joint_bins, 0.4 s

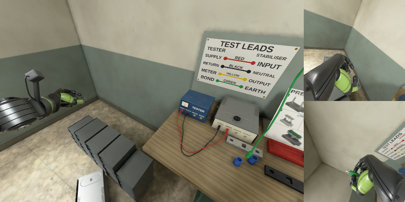R joints 112 66 -37 104 84 -61 124, 379 -261 774, 41 87 27, 91 -42 0, 2, tips 18 34 107, 19 56 108, 7 45 62, -10 43 56, -22 41 51. L joints -31 90 36 130 39 -49 132, 498 329 314, 66 -55 -50, -64 -77 -1, 12, tips 17 -28 106, 17 -67 108, 6 -43 74, -10 -40 66, -21 -39 60. Torso joints 468. Base. Camera 109 8 602, 80 7 -59, 9 -100 0

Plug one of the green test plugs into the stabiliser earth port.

94 163 135 165 131 157 141 0 128 128 128 128 128 128 128 128 128 128 128 128 128 128 128 128 128 128 128 128 128 128 34 128 128 128 128 128 128 128 128 128 128 128 128 128 128 128 128 128 128 128
